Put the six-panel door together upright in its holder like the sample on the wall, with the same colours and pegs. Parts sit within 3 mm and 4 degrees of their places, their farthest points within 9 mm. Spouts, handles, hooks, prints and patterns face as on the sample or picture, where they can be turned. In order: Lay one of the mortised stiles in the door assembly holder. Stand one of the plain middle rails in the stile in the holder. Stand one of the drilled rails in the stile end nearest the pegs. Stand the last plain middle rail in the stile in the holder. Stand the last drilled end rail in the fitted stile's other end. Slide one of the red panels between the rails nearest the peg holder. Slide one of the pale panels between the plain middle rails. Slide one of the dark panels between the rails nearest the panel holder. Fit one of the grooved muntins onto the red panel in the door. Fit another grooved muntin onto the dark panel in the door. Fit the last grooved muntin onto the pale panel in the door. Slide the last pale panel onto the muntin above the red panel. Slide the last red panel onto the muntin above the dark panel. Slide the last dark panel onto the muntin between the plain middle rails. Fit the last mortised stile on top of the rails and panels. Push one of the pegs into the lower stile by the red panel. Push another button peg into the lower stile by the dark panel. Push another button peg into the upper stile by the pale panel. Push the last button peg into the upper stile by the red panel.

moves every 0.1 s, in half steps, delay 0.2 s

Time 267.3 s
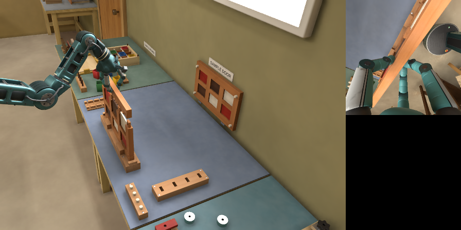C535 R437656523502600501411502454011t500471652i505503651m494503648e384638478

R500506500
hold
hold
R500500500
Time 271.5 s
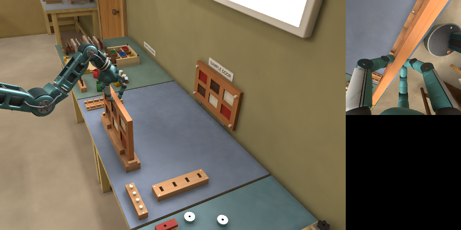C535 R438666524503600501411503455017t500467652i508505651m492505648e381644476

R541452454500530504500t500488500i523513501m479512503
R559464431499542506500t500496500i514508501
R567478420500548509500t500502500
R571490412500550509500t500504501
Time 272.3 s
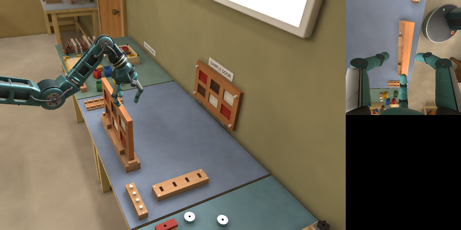C535 R458654499495600501400495504066t500456653i535520652m466520652e395632470

R556550416497536501500
R546564418498534499500
R534576423499530497500
R519588427499524497500
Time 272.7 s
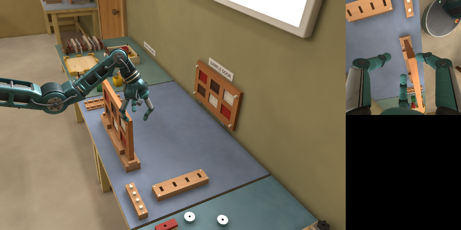C535 R470663482494600502405494531063t500460652i535520652m466520652e401630461

R508592430498520499500
R496596431498516499500
R490596435499514497500
R484598438499512497500
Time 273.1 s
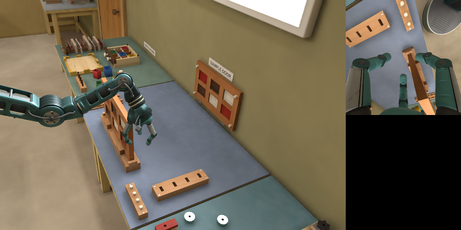C535 R473681467495600502412495547063t500460652i535520652m466520652e401638452

R479598440497510496500
R477598444497506496500
R477594448497504496500
R481580462
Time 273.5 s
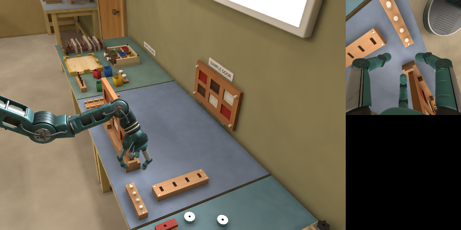C535 R470701454497600502416497554063t500460652i535520652m466520652e395650445

R486562475498502499500
R493540487
R497524496
R500512500
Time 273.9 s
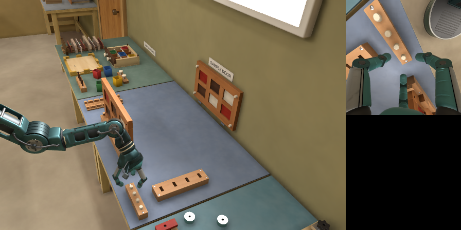C535 R466716446498600501417498556063t500460652i535520653m466520652e389657440

R502508501
R500504500
hold
hold
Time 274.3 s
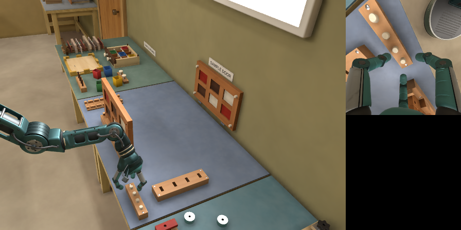C535 R466719446498600500417498556063t500460652i535520653m466520652e388658440

Rt500503500i498499500m502499500
Rt500508500i493496500m507496500
Rt500512500i490494500m510494500
Rt500512500i490494500m510494500
Rt500512500i489494500m510494500
Rt500503499i496497499m503498499
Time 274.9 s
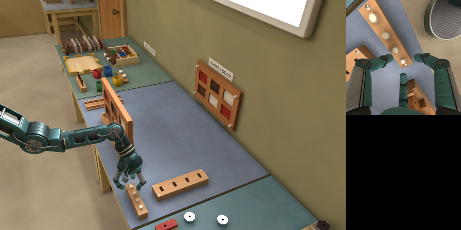C535 R466719446498600500417499556051t500466653i530517653m471517652e388658440

Rt500512495i485491493m514492494
Rt500503500i497498500m502499500
Rt500507498i492495497m507496497
Rt500512495i485491492m515492492
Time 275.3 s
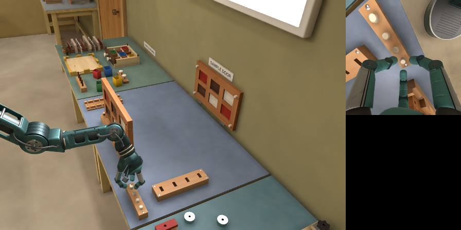C535 R466719446498600500417499556029t500477651i520511651m480511651e388658440

Rt500498501i501501501m498501501
R500498500499500497500t500503499i495497498m505497499
R499498497t500491505i511507507m490506507
R499512497499500497500i508505504
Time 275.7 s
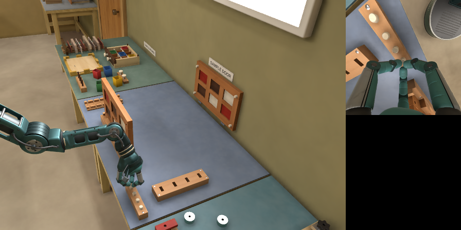C535 R466719446498600500417499556003t500488648i507504646m492505646e388658440

R498528499
R500526500m497502501
Rt500499500
hold
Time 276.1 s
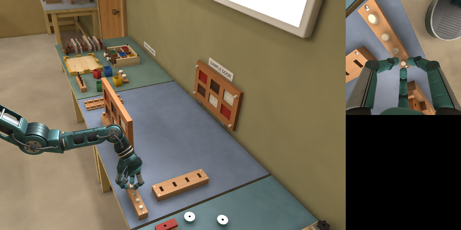C535 R466721446500600500417500556023t500480652i517510652m483510652e388658440

hold
Rt500505500i496498500m504498500
hold
Ri496497500
Rt500505500i499500500m504498500
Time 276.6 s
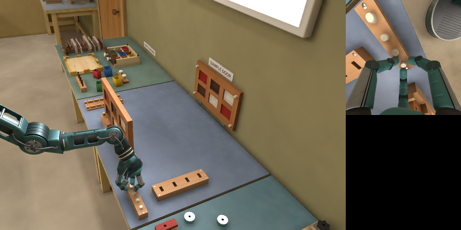C535 R466722446500600500417500556022t500481652i517510653m483510652e388658440

Rt500504500m504498500
Rt500505500m504498500
Rt500504498i493496497m505497497
Rt500514492i480488488m518490488
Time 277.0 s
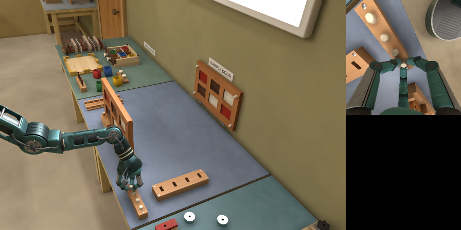C535 R466722446500600500417500556015t500486653i516509653m487507653e388658440

Rt500522485i469482477m528484477
Rt500523485i473484479m528484477
R500494500t500516490i480488487m522487485
R497482501t500516491m522487485
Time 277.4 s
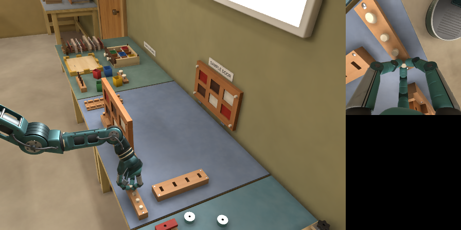C535 R466723446500600500417500556008t500489651i512507651m489506651e388658440

R497468501t500517490i479488486m523487484
R500456500i478487485m523486483
R500460500t500518489m524486482
R500476500i477487484m524485482
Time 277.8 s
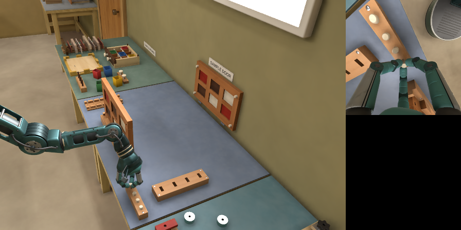C535 R466718446500600500417500556009t500489651i512507651m489506651e387659440

Rt500519488i476486483m525485481
Rm525485481
Rt500520488i475486482m526484480
R499500502504502502500t500520487i474485481m527484479
R498498504508508502500t500521487m527483478
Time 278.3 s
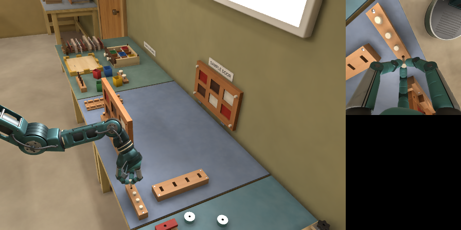C535 R466714446500600500417500556008t500489651i512507651m489506651e387659440

R496496504515516505500m528483478
R490496506524524510500t500522486i473485480m528483477
R486496511534534513500i472484479m529482477
R483496516543542517500m529482476
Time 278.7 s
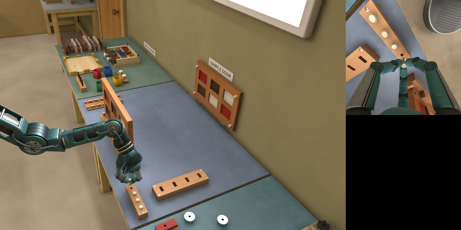C535 R465714447498600508422494562008t500489651i512507651m489506651e388658439

R479496519546546519500t500523485i471484478m529482475
R477498520548548520500i471484478m529482475
R474502521550548521500i471484478m529482475
R477504520550548521500i471484478m529481475
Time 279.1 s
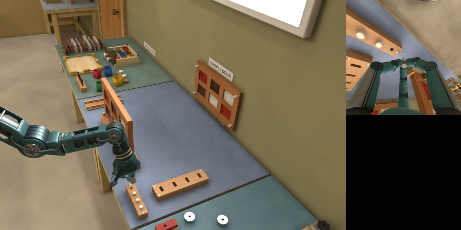C535 R461713451494592538445465576008t500489651i512507651m489506651e390657434

R477504520549548522500t499523485i471484478m529481475
R474506521549550522500t499523485i471484478m529481475
R474506521549550522500t499523485i471484478m529481475
R473508522547548522500t499523485i471484478m529481475
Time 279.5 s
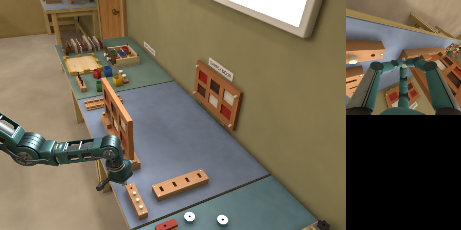C535 R457713457501572569479433571008t500489651i512507651m489506651e387660428

R475508523547548522500t499523485i471484478m529481475
R475508523549548522500t499523485i471484478m529481475
R475508523548548524500t499523485i471484478m529481475
R477508524548548524500t499523485i471484478m529481475
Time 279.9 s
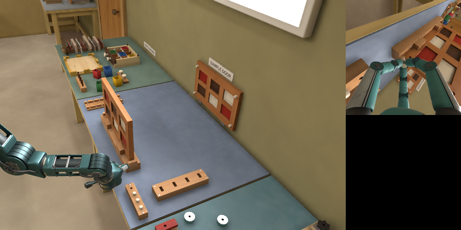C535 R452714462520547586512412545008t500489651i512507651m489506651e379667424

R477510524548548524500t499523485i471484478m529481475
R477510524548548524500t499523485i471484478m529481475
R477508524548548524500t499523485i471484478m529481475
R479508525548548524500t499523485i471485478m529481475
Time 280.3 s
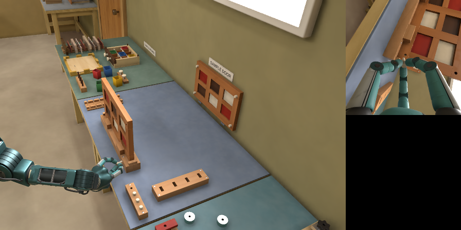C535 R448715467544522587536407505008t500489651i512507651m489506651e366673423

R481508524547548526500t499523485i471485478m529481475
R483508525547548526500t499523485i471485478m529480475
R485510526546546525500t499523485i471485478m529480475
R489510526544544524500t499523485i471485478m529480475
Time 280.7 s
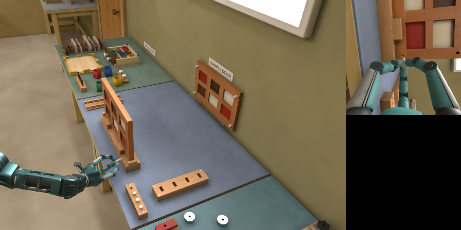C535 R445716471570505571546421460008t500489651i512507651m489506651e352678425

R497510523538538523500t499523485i471485478m528480475
R505508521529528519500t499523485i471485478m529480475
R513504515519518512500t499523485i471485478m529480475
R514502512t499523485i471485478m529480475
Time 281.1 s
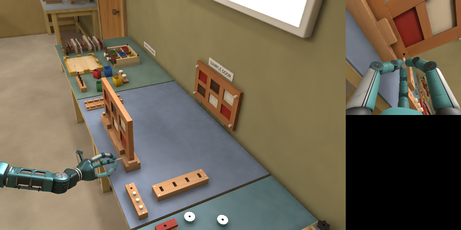C535 R444718476588501548541444427008t500489651i512507651m489506651e342680427

R513500506t499523485i471485479m529480475
R509498504t499523485i471485479m529480475
R505500503t499523485i471485479m529480475
Rt499523485i471485479m529480475
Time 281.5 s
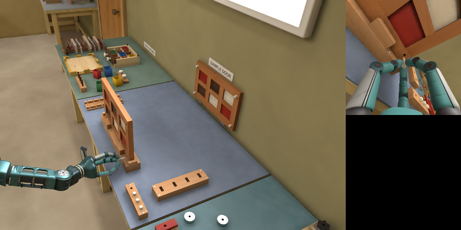C535 R447718478590501543538450422008t500489651i512507651m489506651e343680428

Rt499523485i471485479m529480475
Rt499523485i472485479m529480475
Rt499523485i472485479m529480474
R501498503501500498500t499523485i472485479m529480474
R504498504503500495500t499523485i472485479m529480474
R508500506504498493500t499523485i472485479m529479474
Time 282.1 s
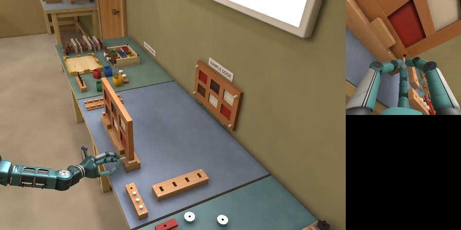C535 R447718478590501544538450422008t500489651i512507651m489506651e344680428

R510500507504498493500t499523485i472485479m529479474
R513500509t499523485i472485479m529479474
R517500511t499523485i472485479m529479474
R521500511t499523485i472485479m529479474
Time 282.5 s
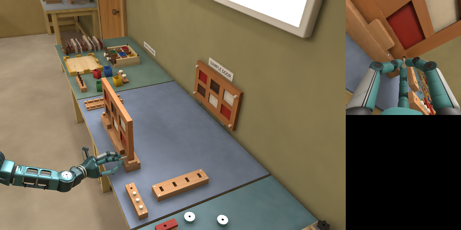C535 R449718479590496544537450421008t500489651i512507651m489506651e347679429

R523500512t499523485i472486480m529479474
R530498515t499523485i472486480m529479474
R534498517t499523485i472486480m529479474
R529498514t499523485i472486480m529479474
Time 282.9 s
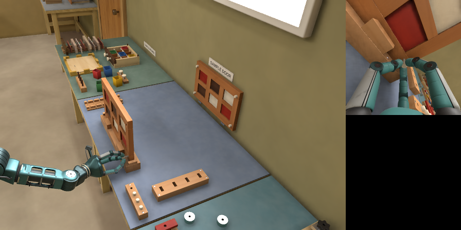C535 R452718481590496544537450421008t500489651i512507651m489506651e351678430

R518498509t499523485i472486480m528480475
R513500506t499523485i472486480m528480476
Rt499523485i472486480m528480475
Rt498523485i472486480m528480475
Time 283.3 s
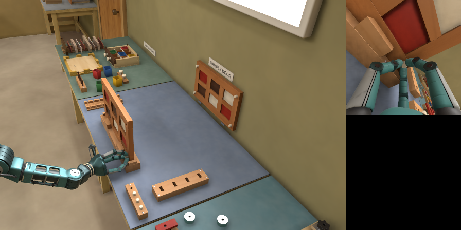C535 R455718482590496544536450421008t500489651i512507651m489506651e355677431

Rt498523485i472486480m528480475
Rt498523485i472486480m528480475
R509500504t499512494i485492492m515489490
R507500504t500499500i499500500m501500500
R504502502i501500500m499500500
R498502499t500498500i501501500m499501500
R493502496t500498500i501501500m498501500
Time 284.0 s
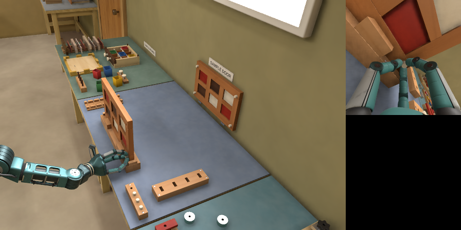C535 R455718482590496544536450421010t500488651i513508651m489507651e355677431

R486502493t500498500i502501500m498501500
R474500485501502503500t500497499i503502499m497502499
R467498477504504506500i502501500
R471496470508512515500t500496501m497502501
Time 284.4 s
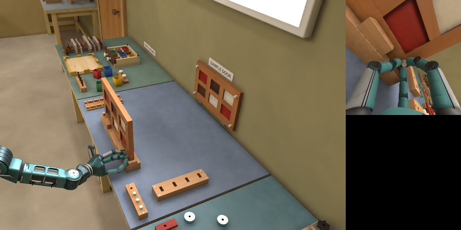C535 R454718482590496544537450421015t500486651i515509651m487508651e353678430

R483492462514520530500t500496501i501501501m497502501
R497490461521526539500t500496502m497501502
R512488459523530543500i501501501
R519490462524534546500
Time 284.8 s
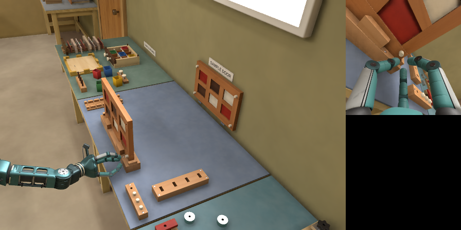C535 R449717475593507535535461415022t500481651i517510652m483510651e343680428

R521490463524534546500t500499500
R524488465525534544500
R527488464525536544500
R529490465525536544500
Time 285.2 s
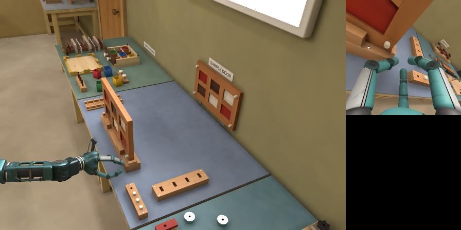C535 R452716466593532517522486404025t500479652i518510652m482510652e339680427

R529492465525538544500
R529490465527540545500
R529490465527542545500
R532488462526546547500
